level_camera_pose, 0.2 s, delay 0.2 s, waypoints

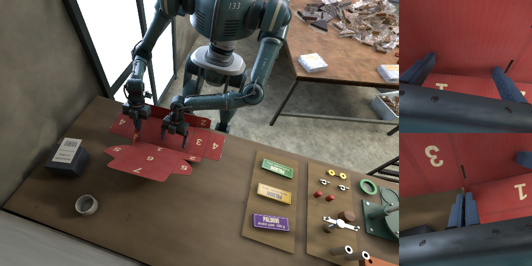R -232 805 564, -7 96 -29, 97 0 -24, 3. L -70 861 534, -12 96 -27, 92 0 -40, 100. Base. Camera 878, 5 83 56, 100 -6 0
R442701391493596471597500476003 L483715383488596473592500460100 B500500500

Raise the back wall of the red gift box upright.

R444711398491592461597499477000 L483718383490596473592499461100
